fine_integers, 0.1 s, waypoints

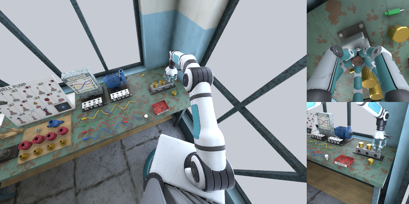R 715 274 88, 0 0 -100, -80 60 0, 20, tips 0 -18 146, 17 -5 145, 11 14 146, -11 15 146, -17 -6 146. Base. Head 18 58. Camera 9 210 811, 50 16 -85, 31 -95 0
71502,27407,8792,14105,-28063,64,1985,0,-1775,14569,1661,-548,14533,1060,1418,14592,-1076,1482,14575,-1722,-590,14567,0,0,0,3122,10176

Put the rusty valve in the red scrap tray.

71501,27390,9553,14112,-28069,66,1288,0,1025,12441,-1936,617,11294,-1287,-1709,11255,1277,-1750,11234,1980,595,11309,-52,-77,-1,3109,10149
